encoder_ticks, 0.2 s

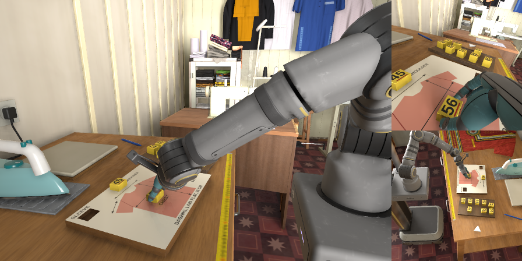R joints -76 52 -56 107 -12 39 147, 508 85 35, 55 -4 -83, -7 -100 1, 20, tips 12 17 105, 12 61 105, 6 37 56. Torso joints 536. Base. Camera 277 535 347, 26 -92 -29, -96 -27 0
1182,2639,1405,3267,1914,2492,3725,20,12,17,105,12,61,105,6,37,56,536,0,0,2048

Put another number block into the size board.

1182,2639,1405,3267,1914,2492,3726,18,12,17,105,13,61,105,6,37,56,536,0,0,2048
